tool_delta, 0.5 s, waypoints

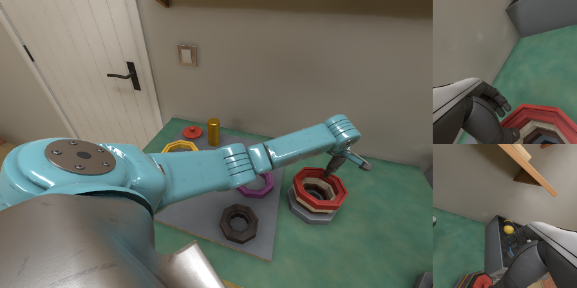R 444 99 136, 0 100 0, 80 0 60, 96, tips 15 -12 123, 21 106 124, 4 106 125. L 372 496 430, -5 100 -5, -72 -7 -69, 31, tips 14 -24 124, 21 -70 125, 4 -70 125. Base. Camera 619, 0 66 75, 100 0 0

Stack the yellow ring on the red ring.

R501500500 L414559482500500500502t500501500i500499500m500499501 B500500500
